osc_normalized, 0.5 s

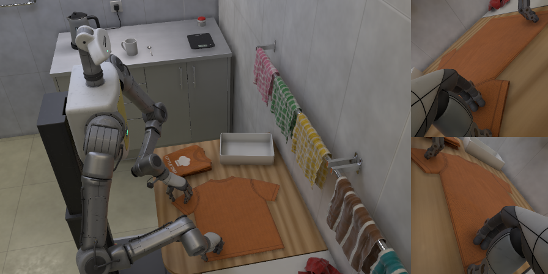R 384 -335 18, 0 0 -100, 71 71 0, 34, tips 14 26 134, 25 75 135, 6 76 135, -11 76 131. L 303 -28 19, 1 0 -100, -97 25 -1, 39, tips 14 -23 134, 25 -78 135, 6 -79 135, -11 -79 131. Base. Camera 240 -1277 1400, 12 76 -63, 98 -18 -3

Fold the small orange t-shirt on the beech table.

[0.000, -0.001, -0.023, 0.000, 0.000, 0.000, 0.35, 0.000, 0.000, 0.000, 0.006, 0.003, 0.004, 0.000, 0.000, 0.000, 0.000, 0.000, 0.000, 0.003, -0.001, -0.032, 0.000, 0.000, 0.000, 0.24, 0.000, 0.000, 0.000, 0.000, -0.006, 0.000, 0.000, 0.000, 0.000, 0.000, 0.000, 0.000, 0.000, 0.000, 0.000]
